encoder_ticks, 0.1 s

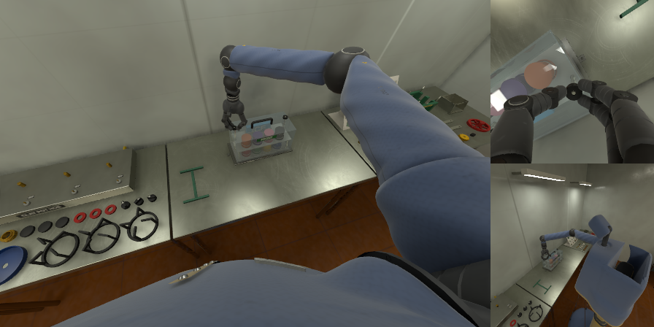R joints 85 12 -96 71 -81 -3 79, 879 24 214, 0 0 -100, 35 94 0, 18, tips 0 -21 175, 15 18 177, -15 20 178. Torso joints 940. Base. Head -2 54. Camera 133 -7 895, 58 -2 -81, -4 -100 0
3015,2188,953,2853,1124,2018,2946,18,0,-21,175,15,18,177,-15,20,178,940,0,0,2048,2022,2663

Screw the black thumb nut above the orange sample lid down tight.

3002,2190,983,2852,1104,1998,3221,3,0,-8,170,15,11,174,-15,10,174,936,0,0,2048,2021,2663
